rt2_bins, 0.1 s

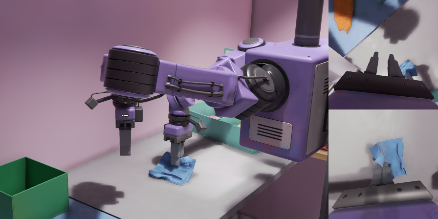R 419 39 43, -1 7 -100, -12 99 7, 5. L 400 288 162, 0 0 -100, 71 -71 0, 29. Base. Camera -424 1126 625, 61 -74 -29, -77 -64 2

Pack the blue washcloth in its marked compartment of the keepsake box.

0 128 129 130 126 128 128 255 128 128 128 128 128 128 176 128 128 128
